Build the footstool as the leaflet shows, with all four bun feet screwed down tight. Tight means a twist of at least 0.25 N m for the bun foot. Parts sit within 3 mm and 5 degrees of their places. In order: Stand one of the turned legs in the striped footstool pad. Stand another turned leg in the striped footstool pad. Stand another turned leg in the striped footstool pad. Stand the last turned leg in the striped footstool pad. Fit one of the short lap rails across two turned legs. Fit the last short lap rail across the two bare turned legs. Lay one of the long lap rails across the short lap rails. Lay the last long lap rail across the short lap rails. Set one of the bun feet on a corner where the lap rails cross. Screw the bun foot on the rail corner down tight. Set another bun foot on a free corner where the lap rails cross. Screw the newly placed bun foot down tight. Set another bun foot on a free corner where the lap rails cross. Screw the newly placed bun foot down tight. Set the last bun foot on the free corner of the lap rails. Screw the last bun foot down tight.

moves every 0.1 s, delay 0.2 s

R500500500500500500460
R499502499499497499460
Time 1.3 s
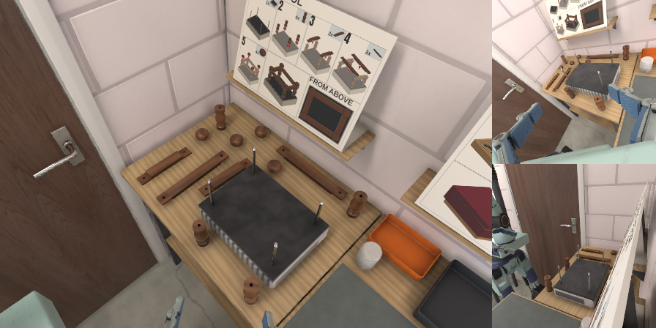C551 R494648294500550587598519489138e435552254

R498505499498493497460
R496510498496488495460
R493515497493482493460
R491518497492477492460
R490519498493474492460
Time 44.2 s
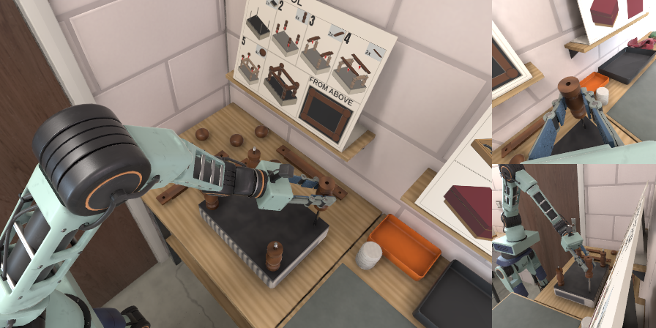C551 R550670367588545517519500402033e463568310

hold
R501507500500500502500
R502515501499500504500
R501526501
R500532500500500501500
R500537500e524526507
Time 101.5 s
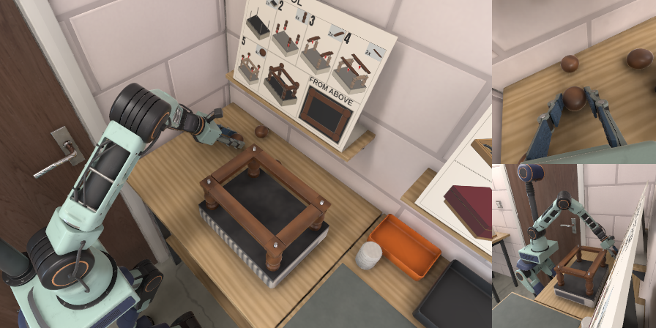C551 R492720461562570535548500413049e451609373

R506455480500508500500e484475476
R508454473500511500500e481474474
R509456468500513500500e481476474
R511457466500514500500
R512458464500515500500
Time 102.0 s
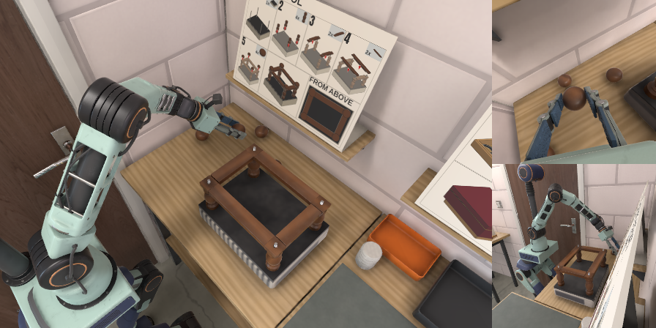C551 R495697450566570527536501407049e442595359

R513460462499515500500
R513463460499515500500
R515466458499516500500
R516472457499516500500
R516481461499514500500
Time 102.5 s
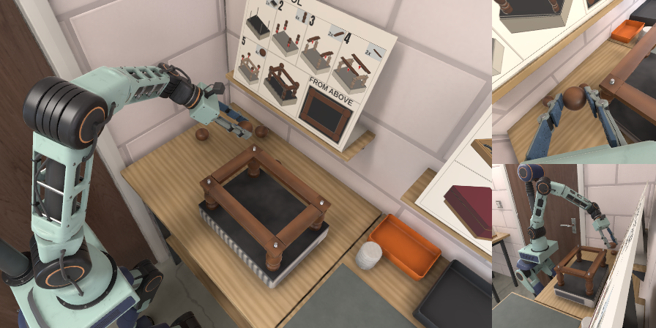C551 R501676429571570508510501401049e430586347

R512495472500510500500
R507506483500506500500
R503507493
hold
R500500500
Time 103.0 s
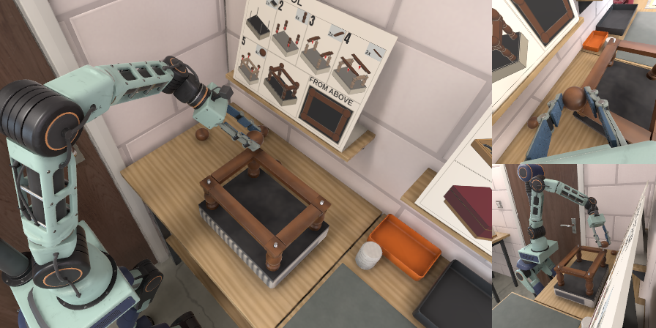C551 R507671414571571495491501400049e427585344

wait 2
R500502500499501500500
R499503500498501499500
R500504501
R500505500
R500505500
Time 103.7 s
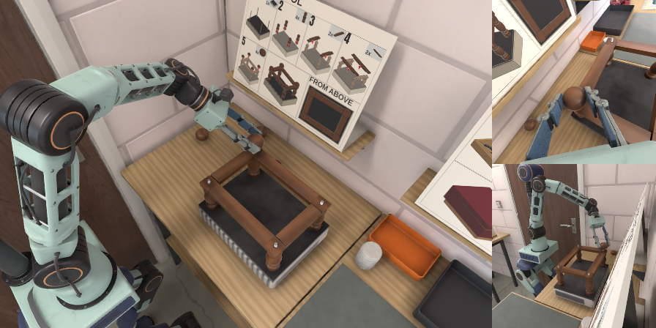C551 R507672414571570493491499400049e429586345

R500505500
R500505500
R500507500
R500500500
hold
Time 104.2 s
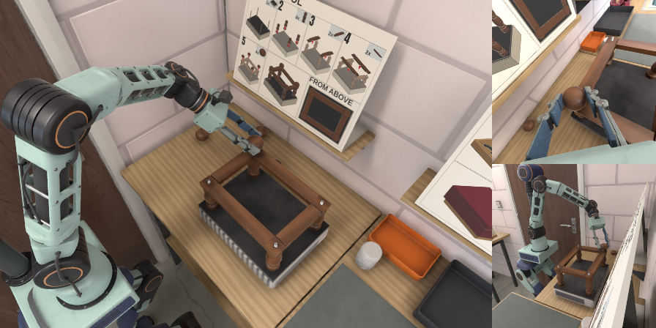C551 R507674414572569493491499400049e429586346

hold
hold
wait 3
R500498500
R500496499
hold
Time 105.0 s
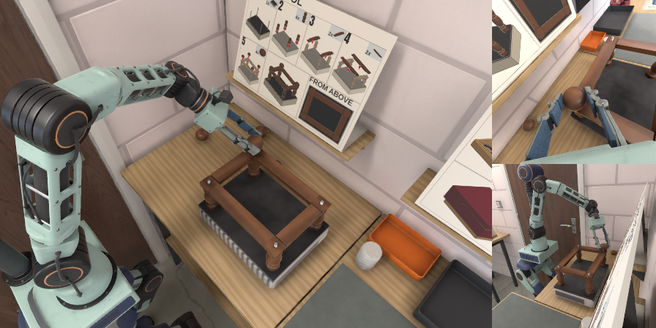C551 R507674414571570493491499400049e429586346

R500500500
R500503500
R500504500
R500504500
R499504500
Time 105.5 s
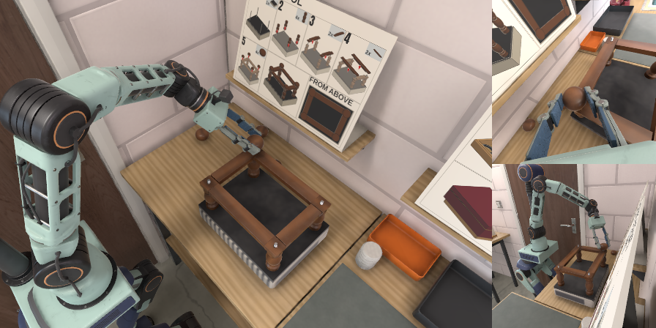C551 R507674414571570493490499400049e429586346

R499506500500500501500
R500505500
hold
hold
R500500500500500500500
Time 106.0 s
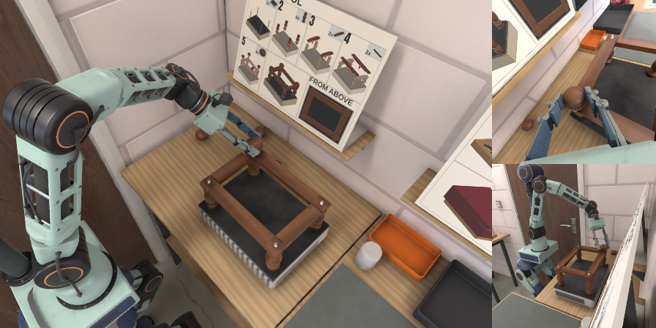C551 R507675414571570493490499400049e430586346

hold
hold
hold
R500500500500500500515
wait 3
R500500500500500501500
R500500500500499504500
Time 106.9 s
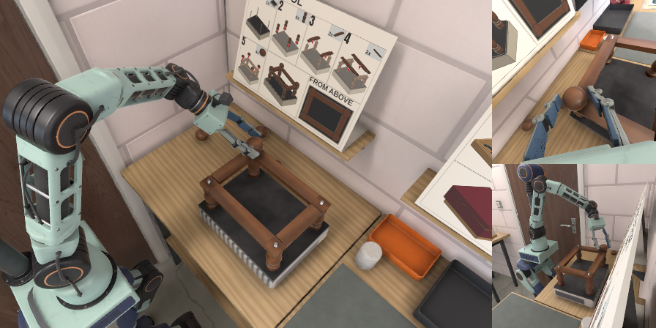C551 R507675414571570493490499400064e429586346

R501499501501498508500
R502498500501497514500
R502496500501496518500
R502497500501495521500
R501498500500495523500
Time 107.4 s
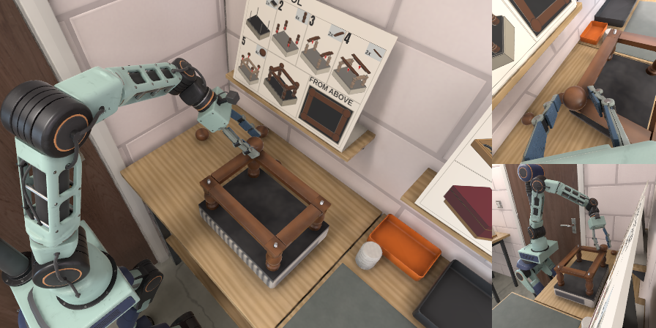C551 R507674414559581496494499400064e431586343

R502500500500494524500
R502501500500494524500
R502503500499496522500
R502504500499496519500
R501504500499497514500
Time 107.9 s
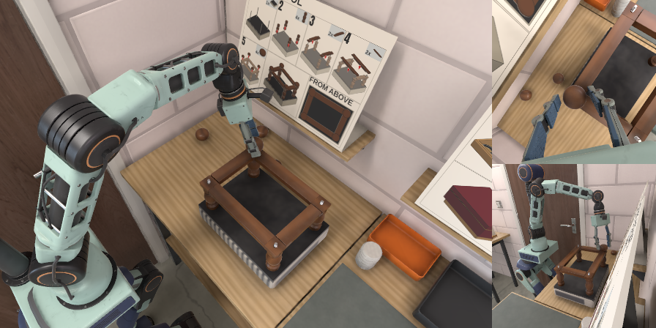C551 R508674414520598501505500400064e448594341

R500503499499498509500
R500502500499499505500
hold
hold
R500500500500502499460
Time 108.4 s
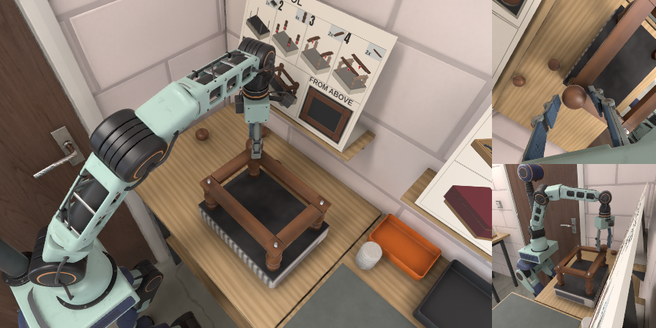C551 R509675414500600500509500400064e457600343

R500499501500512499460
R499498501500524498460
R499498500500538498460
R498498501500550499490
R498498501500555500490
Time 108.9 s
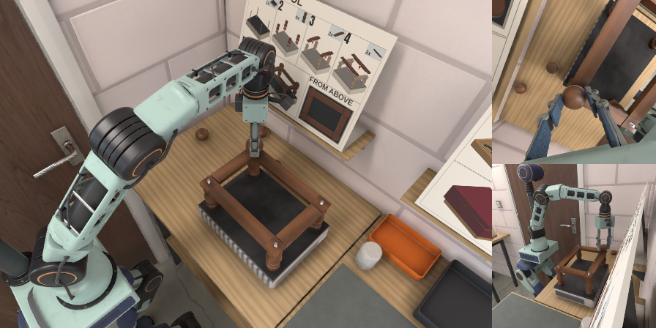C551 R509675414502600499483500401049e454598345

R498498501500556499490
R498498502500556499500e495498507
R499498502500556499500
R499498502500556499500
R499498502500555499500
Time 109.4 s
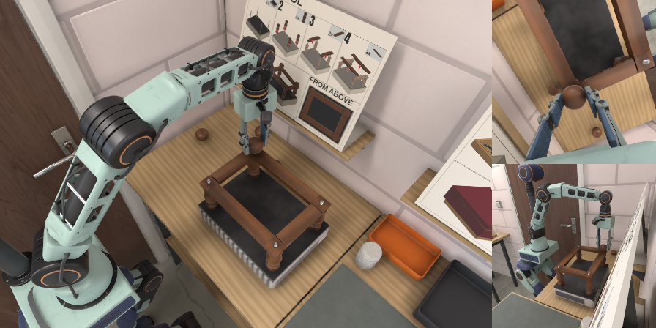C551 R509675413501600498406500465049e451597349

R499498502500555499500
R499498502500556499500
R499498502500557498500
R499498502500556498500
R499498502499556498500
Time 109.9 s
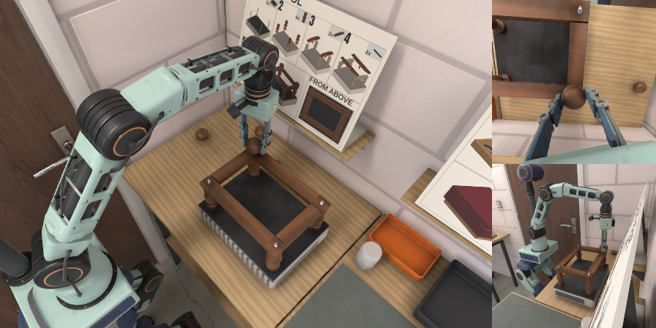C551 R509675414498600498424499565049e448596353

R499498501499556499500
R499498501499556499500
R499498501499556499500
R499498501499555499500e495499503
R499498501499556499500
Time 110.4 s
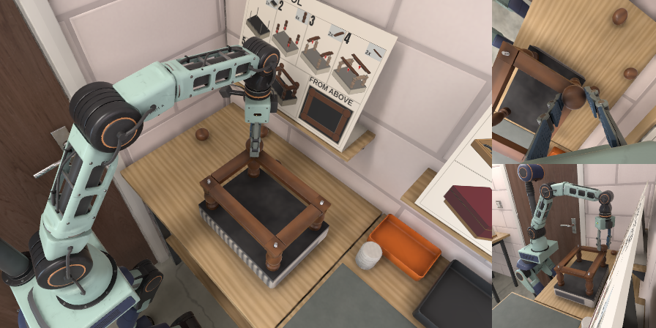C551 R508675414498600501520500598049e444595356

R499498501499555500500
R499498501499556500500
R499498501499555500500
R499498500499556499500
R499498500499555499500
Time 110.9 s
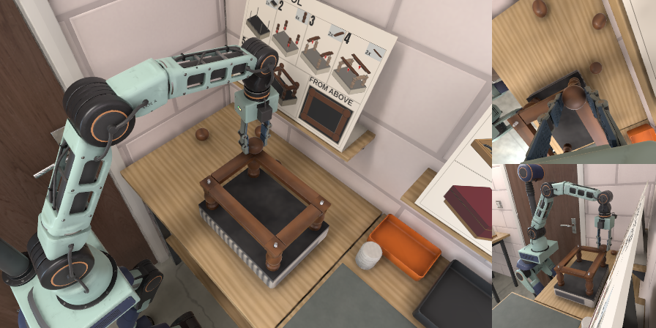C551 R509675414499600502595500530049e440595359

R499498500500552500500
R498498500500533499500
hold
R498498501500501500500
hold
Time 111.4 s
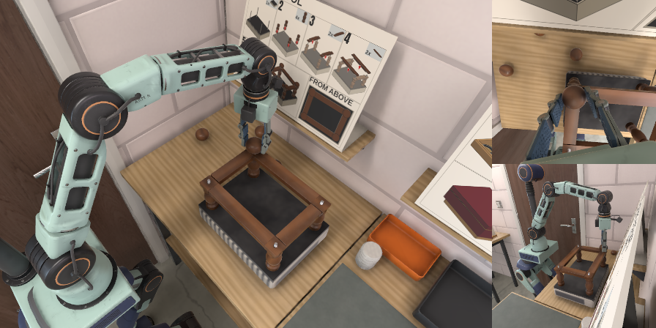C551 R509675414501600502587500451049e438594362

R499500500500500500500
hold
hold
hold
R500500500500500500500
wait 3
R500500500500498500514
R499499500500487500509
R498499500499475499500
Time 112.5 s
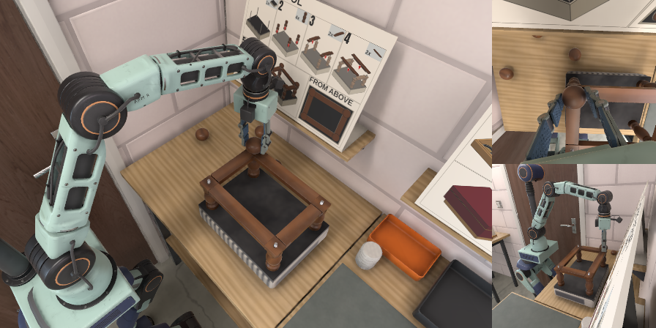C551 R509675414501600502587500451049e438595362

R499499500499462499500
R500500500500450500500
R501500500501446501500
R500500500500445501500
R499500500500444501500
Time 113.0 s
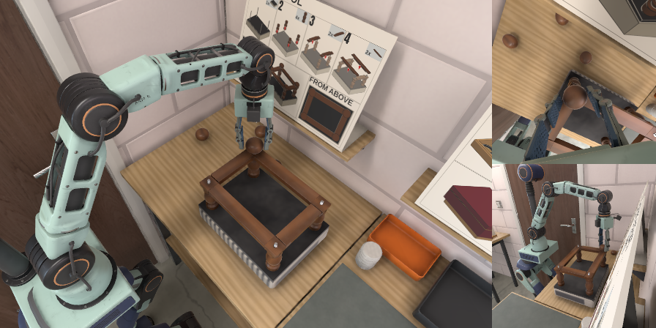C551 R508675414501600502599499515058e440594359

R500500500500445501500
R501500499501445500500
R500500500501445501500
R500500500500445501500
R500500501500444500500
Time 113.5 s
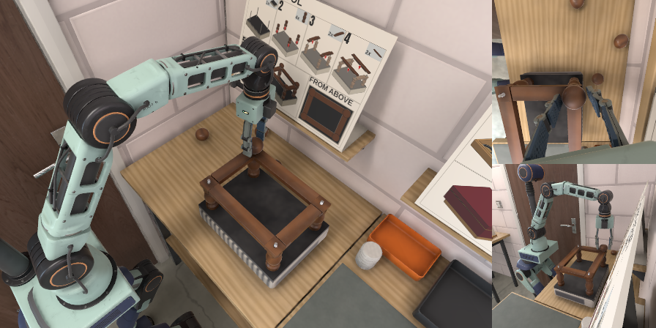C551 R508675414499600501526499597058e443595356

R500500500500445500500
R500499499500444501500
R500500500500445501500
R500500500501445501500e509502492
R500500500500445500500
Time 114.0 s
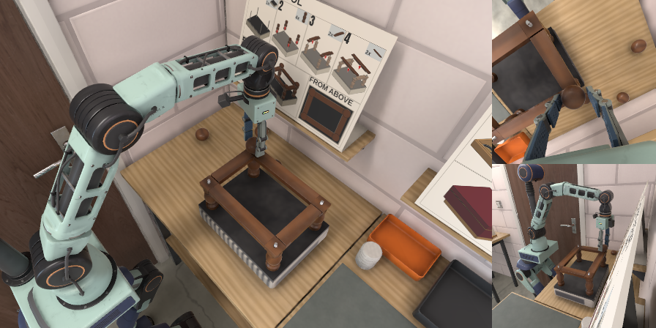C551 R508674414498600499435499576058e447596354

R501500500500445500500
R500500501500444501500
R500500500500445501500
R500500500501445500500
R500500500501448500500
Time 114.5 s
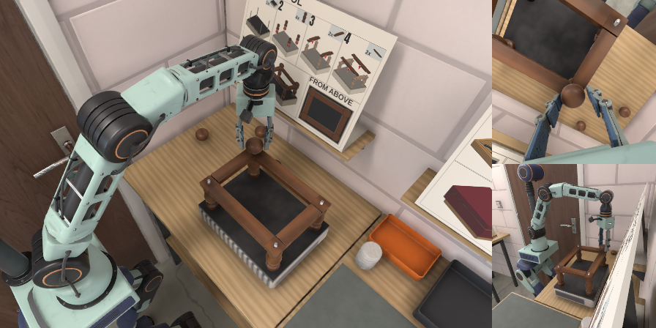C551 R508674414499600498402499482058e451597350

R500500499500468500500
hold
hold
hold
R500500501500512500460
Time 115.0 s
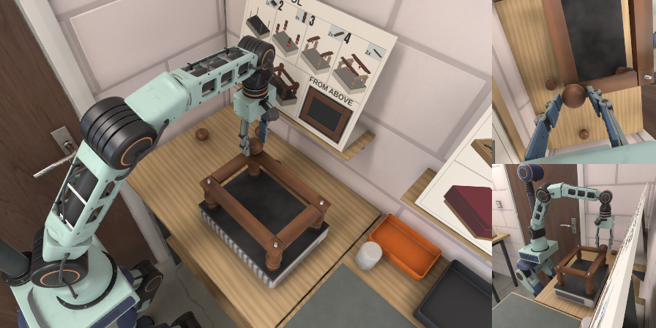C551 R508675414501600498430500429058e452597348

R500500501501525499460
R500500500500539499460
R500500500500550499460
R500500500500555499490e496499505
R499500500500556499490
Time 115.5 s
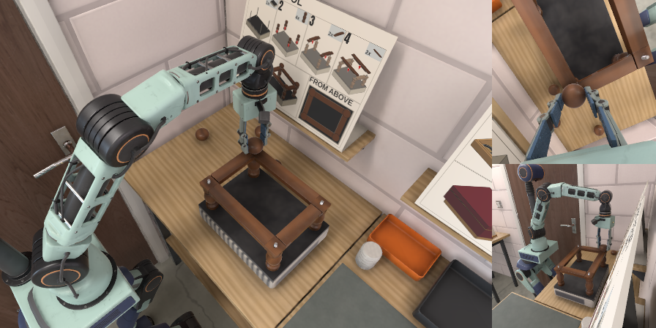C551 R508675414501600498406500467049e449596350

R499500500499555500490
R498500500499555500500
R498500500499555499500
R498500500499555499500
R497500500499556499500
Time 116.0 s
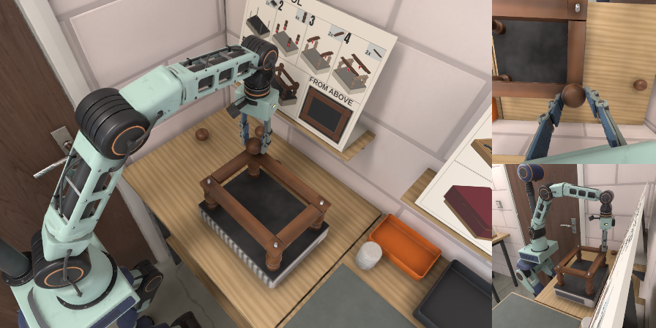C551 R509675414499600499425500566049e447596354

R497500500499555499500
R497500501499555500500
R497500501499555500500
R497500502499556500500
R497500502499556500500
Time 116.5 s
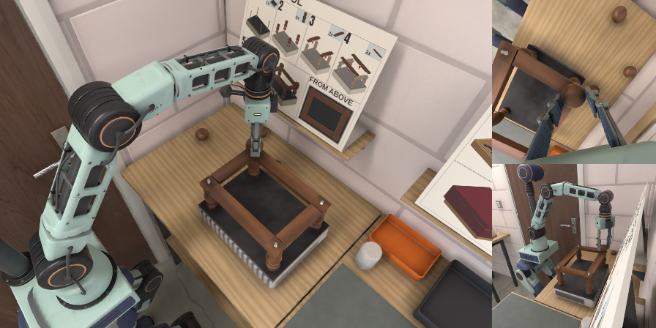C551 R509675414499600501520500598049e443595357

R497500502499555500500
R497500503499555501500
R498500503500554501500e496500504
R498500503500555500500
R498500503500555500500
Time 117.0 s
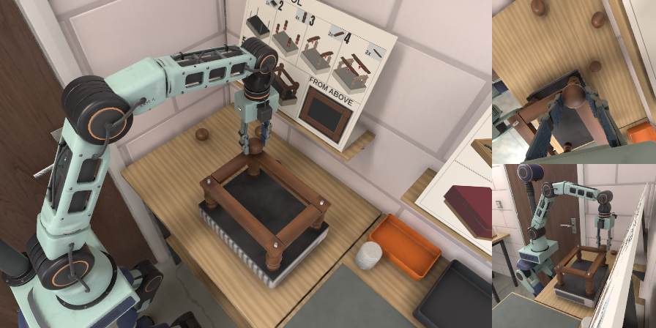C551 R509675413500600501595500530049e440595360

R498500503500551500500
R499500503500532500500
R499500503500511500500
hold
hold
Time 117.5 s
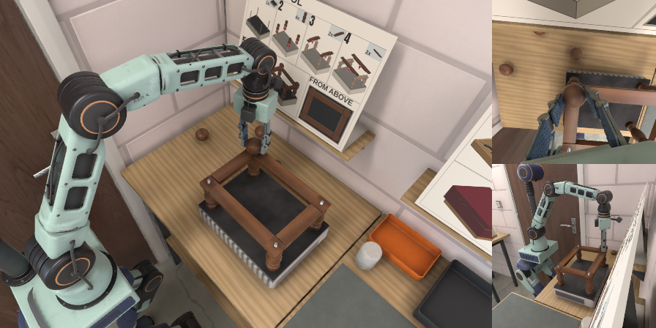C551 R509675413500600502587501451049e438594362

R500500500500500500500
hold
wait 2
R499500502500488499514
R499500503499474499509
R499500502499460499500
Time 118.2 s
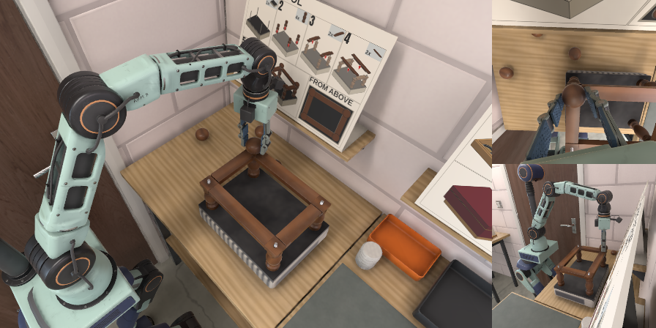C551 R508675414501600502590500456052e437594362

R500501500500451500500
R500500499501445500500
R500500500501444501500
R500500500500445501500
R501500500500445500500
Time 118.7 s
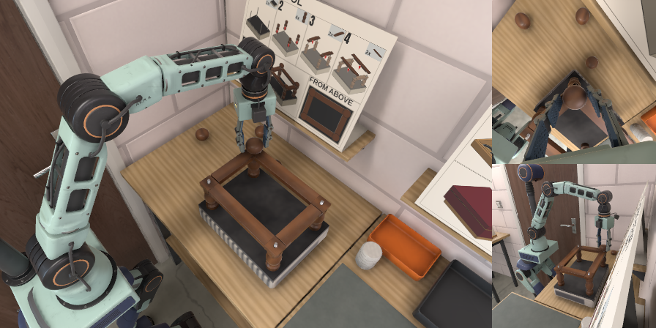C551 R508675414500600502589499545058e440594359

R500500500500445500500
R500500500500444501500
R500500500500445501500
R500500500501445501500
R500500500501445501500
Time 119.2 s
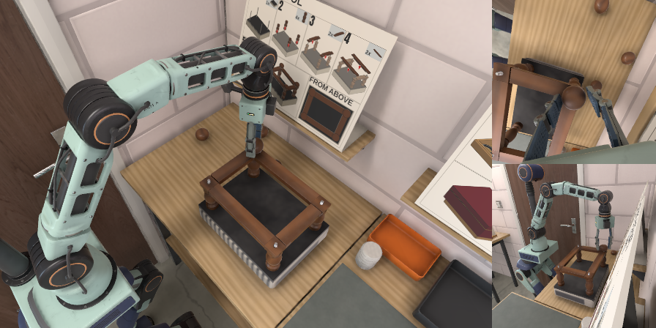C551 R508675414499600501505499600058e443595356

R500500500500445500500
R500500500500444500500
R500500500500445501500e510503493
R500500500500445501500
R500500500500446500500
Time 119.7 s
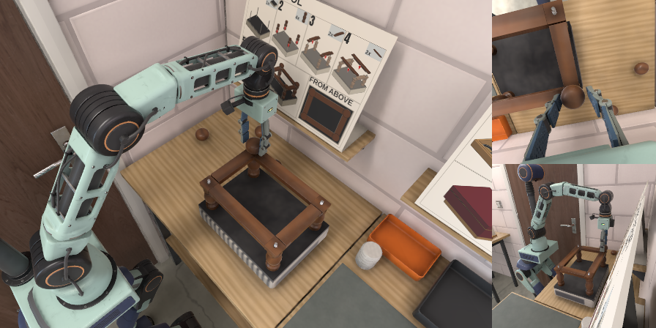C551 R508675414498600500415499552058e448596353

R500500500501445500500
R500500500500444501500
R501500500500444501500
R500500501500449500500
R500500500500468500500
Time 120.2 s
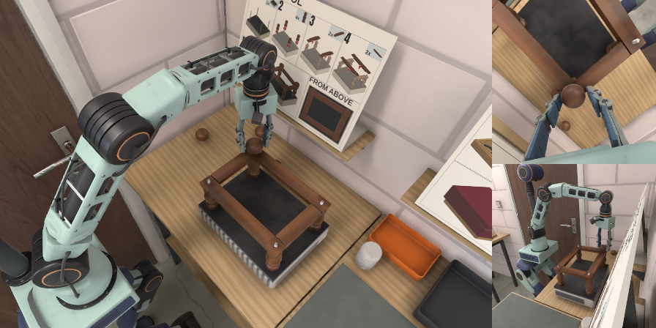C551 R508675414499600498412499452058e451597349

hold
hold
hold
R500500500501512499460
R500500500501525498460
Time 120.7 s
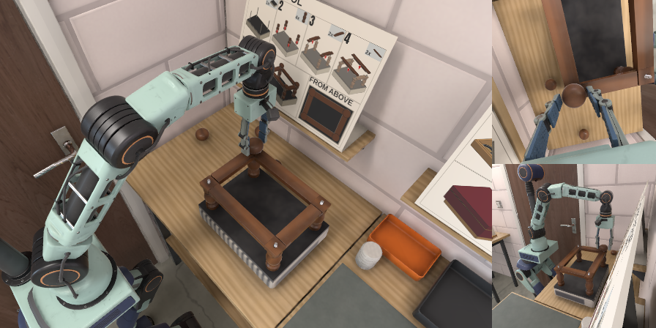C551 R508675414500600498429499429058e452597349

R499500500500539499460
R500500500500550499500
R501500500500554499500
R500500500500554500500
R500500500499555500460
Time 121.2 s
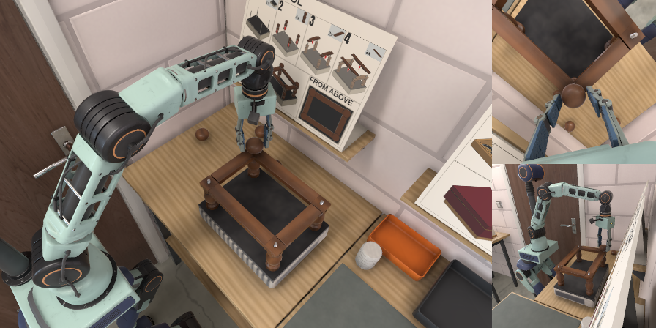C551 R508675414501600499400501498053e448596351

R499500500499556500490e498501505
R498500500500556500490
R498500500500555500490
R498500500499555500500
R497500500499555500500
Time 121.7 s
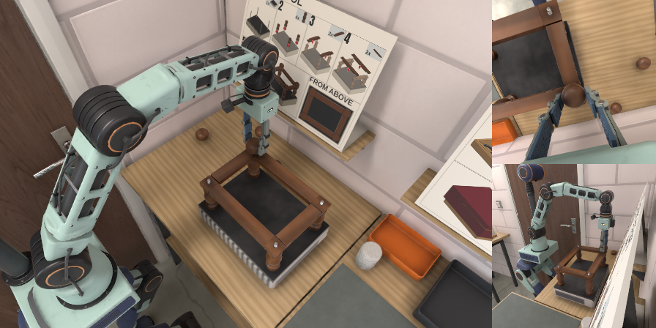C551 R509675414499600499458500591049e446596355

R497500501499556499500
R497500501499556499500
R497501502499555500500
R497501502499555500500
R497501502499554500500
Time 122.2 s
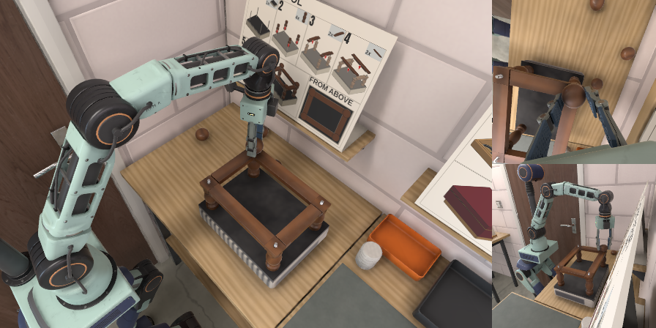C551 R509675413499600501551500586049e443595358

R497501503500555500500
R498501503500556500500
R498501503500556500500
R498501503500555500500
R499501503500551500500
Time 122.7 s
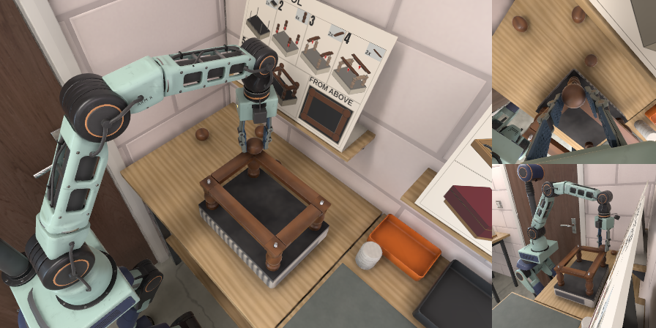C551 R509675413500600502600500499049e439594361

R499501503500531500500
R499500503500512500500
hold
hold
R500500500500500500500
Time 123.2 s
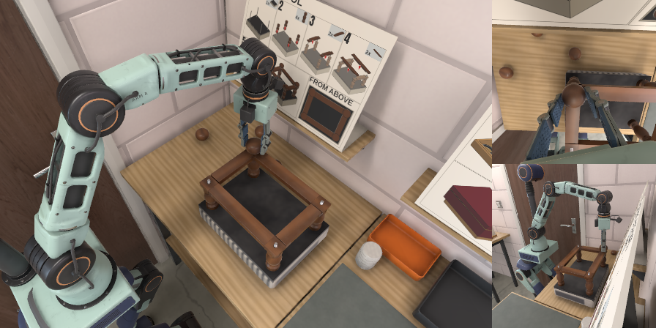C551 R508675413500600502587501450049e437594363

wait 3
R500500502499488499515
R500500503499474499509
R499500503500461499500
R500501500500450500500
R500500499500445500500
